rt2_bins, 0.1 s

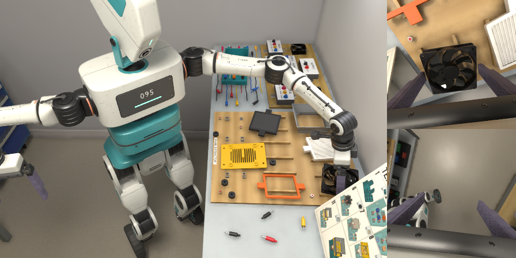R 220 -470 229, 0 0 -100, -40 -92 0, 128. L 612 495 54, 16 13 -98, -64 76 0, 128. Base. Camera 966 -265 993, -64 34 -69, 51 86 -6

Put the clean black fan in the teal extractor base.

0 128 128 128 128 128 128 0 128 128 126 128 128 128 1 128 128 128
